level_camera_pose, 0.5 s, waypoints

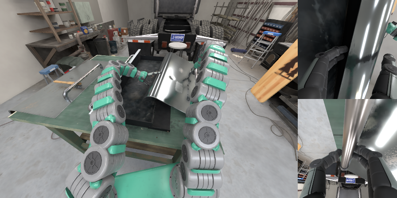R 449 482 856, 13 89 43, -99 8 13, 19, tips 0 -21 146, 12 15 147, -12 16 147. L 49 493 717, 86 50 6, 50 -87 4, 89, tips 0 96 134, 12 -6 144, -12 -15 147. Camera 1495, 0 70 71, 100 0 0
R612621464513589543401508513019t500500500i500500500m500500500 L512623429586550506550413504089t500500500i500500500m500500500

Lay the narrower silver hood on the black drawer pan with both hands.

R612621464513589543401508513001t500509497i500490497m500493497 L516621433586550506550413503089
